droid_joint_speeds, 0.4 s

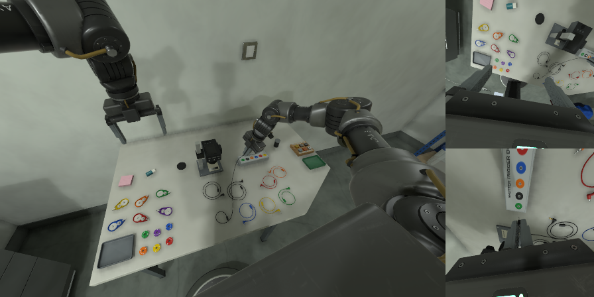R joints 80 48 -101 78 -54 4 19, 598 -366 110, 18 25 -95, -96 -18 -23, 6. L joints 121 1 -112 76 -78 36 163, 562 52 409, 0 0 -100, 0 -100 0, 110. Torso joints 790. Camera 125 -32 728, 64 -27 -72, -39 -92 0

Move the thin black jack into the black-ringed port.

[-0.14, -0.23, 0.00, -0.91, -0.10, 0.76, -0.02, 1.00, 0.00, 0.00, 0.00, 0.00, 0.00, 0.00, 0.00, 0.00, 0.000]
